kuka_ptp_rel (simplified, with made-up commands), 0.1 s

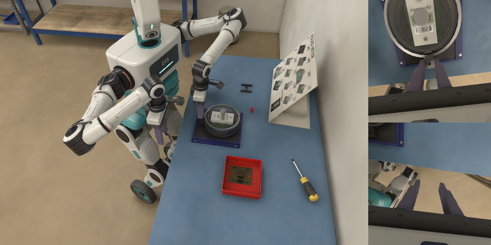R joints 104 66 -74 127 -67 109 -137, 321 -270 179, 0 0 -100, 39 -92 0, 50. L joints 114 12 -103 109 -69 75 -64, 338 -9 85, 0 0 -100, 39 -92 0, 24. Torso joints 324. Base. Camera 830 -787 1057, -40 53 -75, 82 56 -5

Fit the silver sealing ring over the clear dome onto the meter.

L: PTP_REL {A1 -0.73, A2 -0.22, A3 -0.69, A4 0.18, A5 -0.99, A6 -0.71, A7 0.37}
L: GRIP(0.7)
